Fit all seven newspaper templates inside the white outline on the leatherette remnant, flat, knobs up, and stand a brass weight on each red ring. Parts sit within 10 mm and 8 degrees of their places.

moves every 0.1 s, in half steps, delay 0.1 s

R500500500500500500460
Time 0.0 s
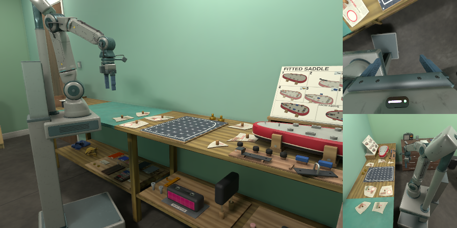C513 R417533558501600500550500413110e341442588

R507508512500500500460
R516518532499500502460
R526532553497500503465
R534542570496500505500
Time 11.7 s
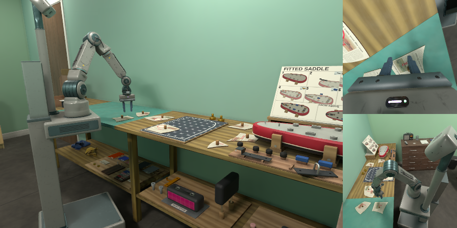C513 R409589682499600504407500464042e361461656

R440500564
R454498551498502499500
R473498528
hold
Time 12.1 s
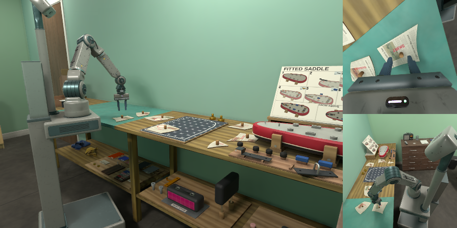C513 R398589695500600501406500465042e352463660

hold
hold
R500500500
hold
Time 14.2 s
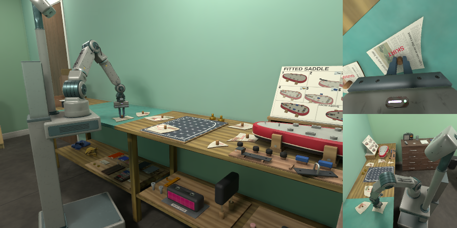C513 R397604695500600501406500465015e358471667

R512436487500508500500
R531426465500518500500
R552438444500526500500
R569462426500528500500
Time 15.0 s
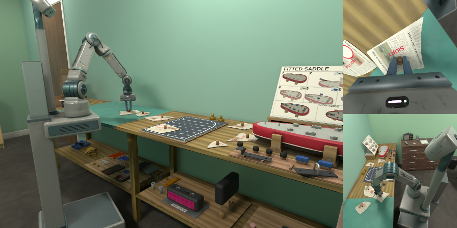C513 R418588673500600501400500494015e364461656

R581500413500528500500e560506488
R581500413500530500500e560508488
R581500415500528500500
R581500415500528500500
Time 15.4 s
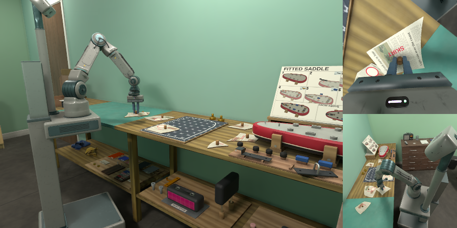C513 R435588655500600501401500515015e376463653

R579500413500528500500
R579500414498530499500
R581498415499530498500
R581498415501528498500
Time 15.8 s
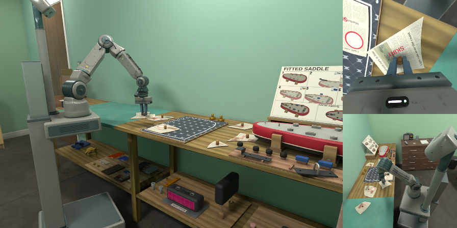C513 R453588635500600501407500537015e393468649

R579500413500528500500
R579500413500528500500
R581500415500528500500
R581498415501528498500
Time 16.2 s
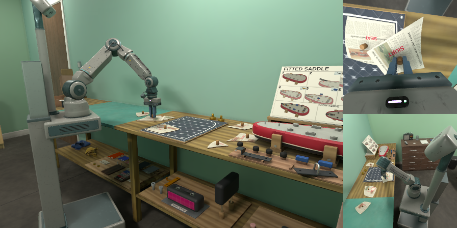C513 R468588620500600501415500553015e404472645

R581500415501528498500e567546471
R581500415500530500500e566550467
R579500414498528499500e564552458
R579500413498528499500e562552451
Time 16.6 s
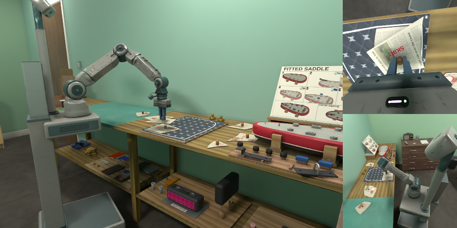C513 R485589602500600501428499570015e418482638

R579500414501528498500e562556445
R581502415501530498500
R578510418500528500500
R572520423500526500500
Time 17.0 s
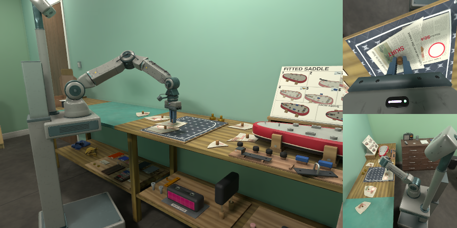C513 R502589584500600501444499583015e431494627

R553536445499520498500
R527550472499512498500
R506542495501506498500
R499522502
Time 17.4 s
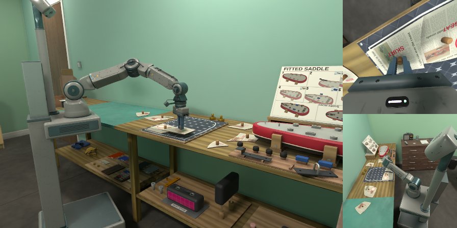C513 R511598575501600501455499590015e440507615

hold
hold
hold
hold
R498504499
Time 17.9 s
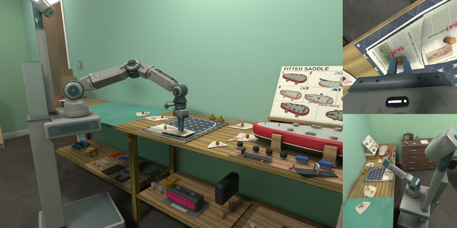C513 R511599575501600501456499590015e440508615

R498508499498500499500
R500512500
R500512500
R500510500
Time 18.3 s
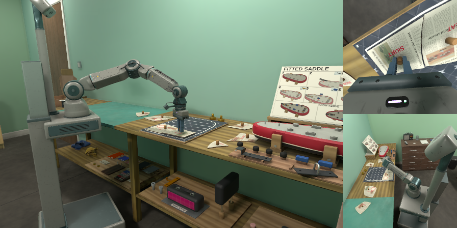C513 R511601575501600500456500590015e440509616

R498508499500500500527
R500504500
hold
hold
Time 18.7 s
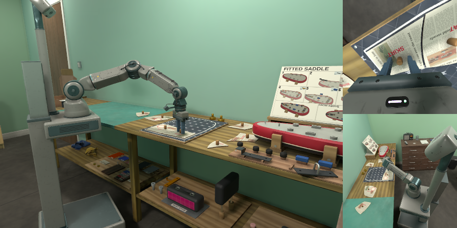C513 R511602575501600500456500590042e440509616

hold
hold
R500472500500498500500
R498442501
R489414509500492500500
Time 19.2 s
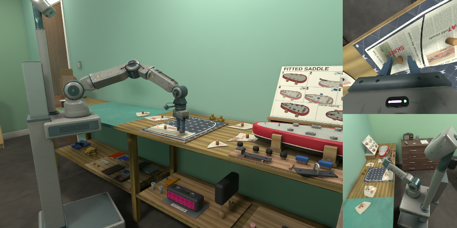C513 R511598575501600500455500589042e440508616

R477408522499486502500
R458420546500482500500e457430548
R438444565500482500500
R423470578500482500500
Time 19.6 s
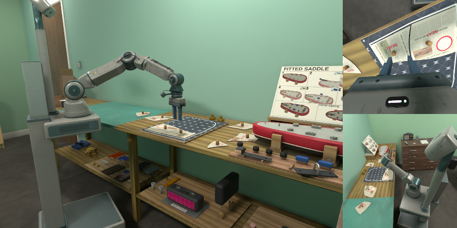C513 R503581583502600500445500584042e431492625

R422488577499484502500
R430500571499484502500
R443502561499488502500
R465500536500492500500
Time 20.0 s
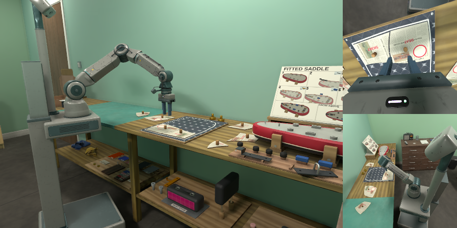C513 R488579598501600500436501577042e419481636

R486500513
hold
R502502501501500502500
R500500500
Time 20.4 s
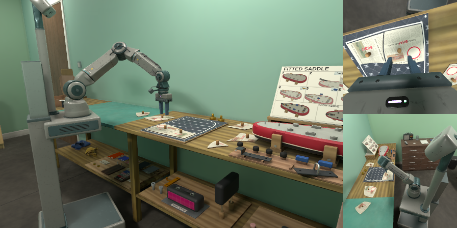C513 R486579600501600500435501576042e417479637

hold
hold
B499500495
B498500487
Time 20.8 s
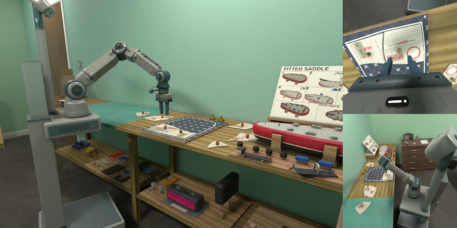C513 R486579600501600501435500576042e417480636

B496500475
R501500496 B494500465
B492500455
B490500447
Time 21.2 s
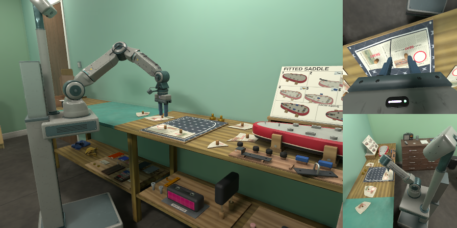C513 R485579587501600500441500581042e419480631

B489501440
B487501433
R498500498 B486501427
B486501423
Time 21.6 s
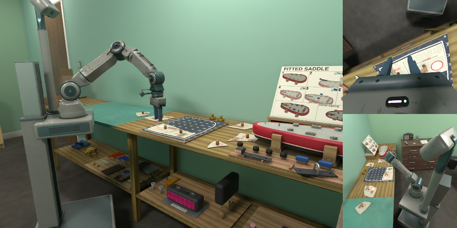C513 R478579559501600500456500590042e420480615

R500498498500502500500 B485501419
B485501415
B484501413
B484501413
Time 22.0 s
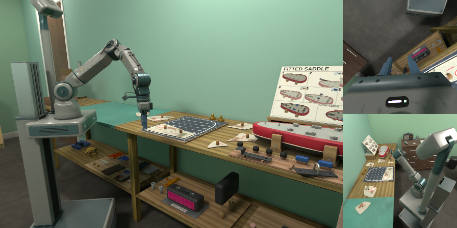C513 R461579525501600500479500598042e418480593

R498500500 B484501415
R498500501 B485501417
B486501420
B487501425
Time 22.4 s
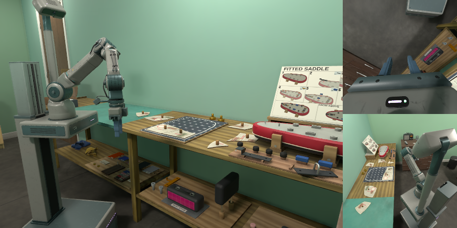C513 R435579495501600500503500600042e410480570

B487501431
R501500502 B488501439
B490501447
B492501455
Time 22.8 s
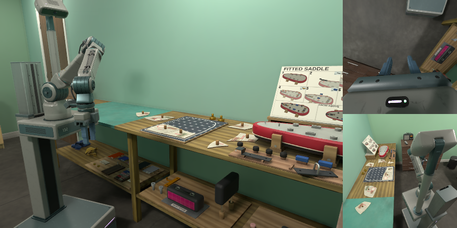C513 R410579476501600500522500598042e400480554

R503500500 B493501464
B495501473
R501500502 B497501484
R503500503500498500500 B499501492
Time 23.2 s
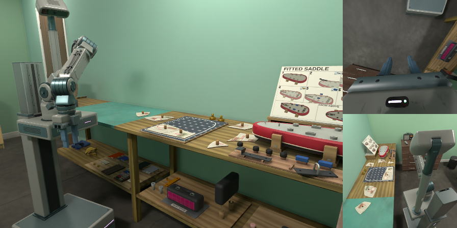C513 R397579468501600500532500595042e393480546

B506500492
B517500480
B529500463
R502504496 B540498446
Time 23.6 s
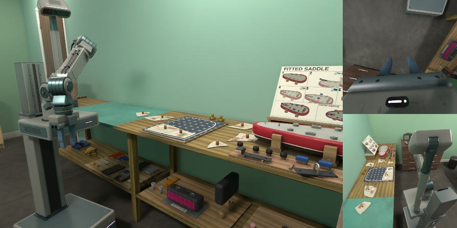C513 R396579464501600500534500594042e393480543

R497500497 B550497434
R498500496500502500500 B557496426
R500502497 B560496424
B561495421
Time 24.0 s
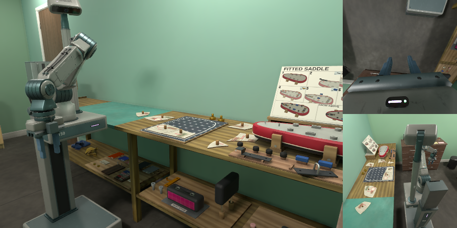C513 R389579438501600500551500586042e400480519

B560495423
B557496428
B550496438
B541497449
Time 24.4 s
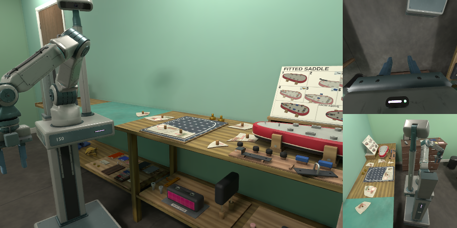C513 R373579409501600500570500571042e403480481

R499498502 B530498462
B519499480
R503498503
R503498503 B502499504
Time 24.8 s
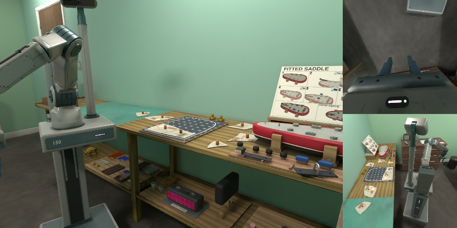C513 R367579400501600500575500566042e402480470

B502499511
B505499517
R501502496500498500500 B507499523
R503500499 B510499529
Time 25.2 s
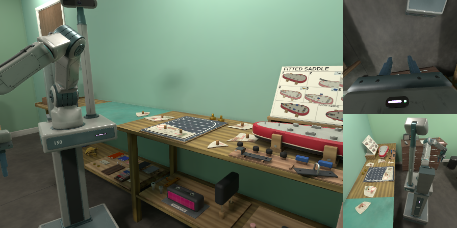C513 R373579400501600499573500568042e405480470

B512499535
B514500541
B515500548
B517500554
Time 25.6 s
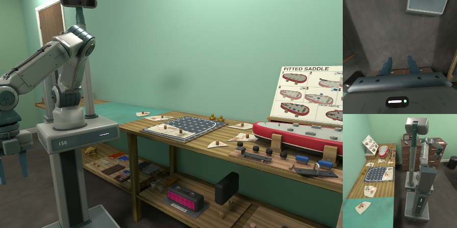C513 R390579398501600499566500576042e414480471

R502500501 B518500559
B520500565
B522501571
B524501576
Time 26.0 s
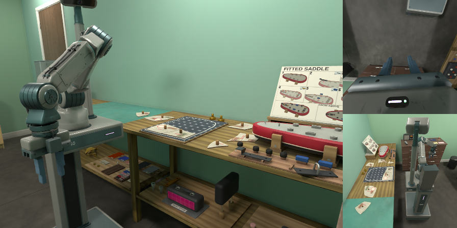C513 R422579400501600500551500586042e434480477

B525501580
B526502583
B527502588
R501500501 B528502591
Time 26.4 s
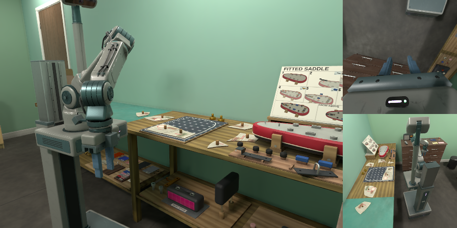C513 R454579408501600500534500594042e449480484

B528503592
B529503594
B530503595
B530503594
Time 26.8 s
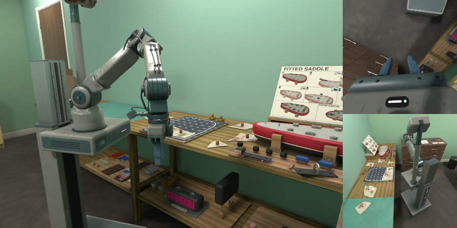C513 R493579427501600500509500600042e469480500

B530504596
B531504596
B531504593
B530504590
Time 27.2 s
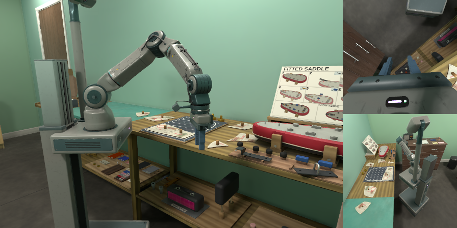C513 R528579459501600500483500598042e486480522

B530504589
B529504586
B529503582
B527503579
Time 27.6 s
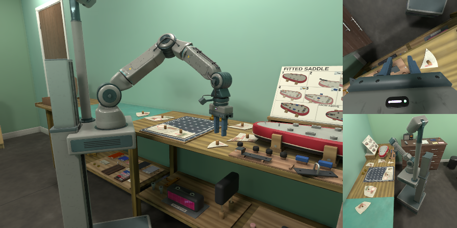C513 R556579501501600501455500589042e497480553

B527503577
B525503576
B524503571
B523503566
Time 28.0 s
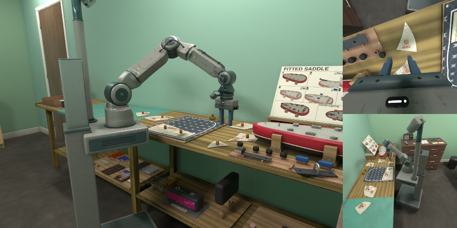C513 R567579534501600501438500579042e500480570

B522503562
B520502558
R501500498 B518502553
B516502549
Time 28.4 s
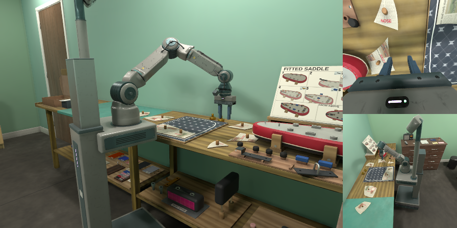C513 R572579566501600501425500566042e499480590

B515502545
B513502540
B511502533
R499500497 B509502527
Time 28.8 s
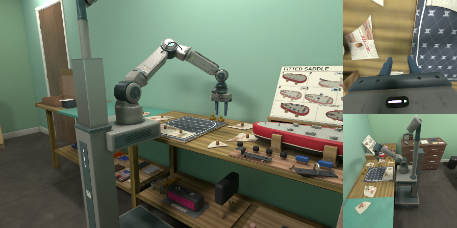C513 R571579588500600501417500556042e496480603

B507502522
B505502517
R501498498 B502502511
hold
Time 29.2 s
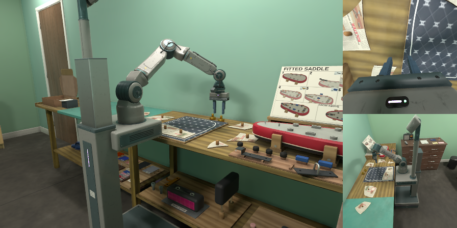C513 R570579597500600501414500552042e494480610

hold
hold
hold
hold
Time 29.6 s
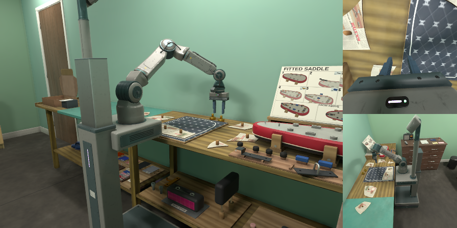C513 R570579598500600501414500551042e493480610

hold
hold
hold
hold
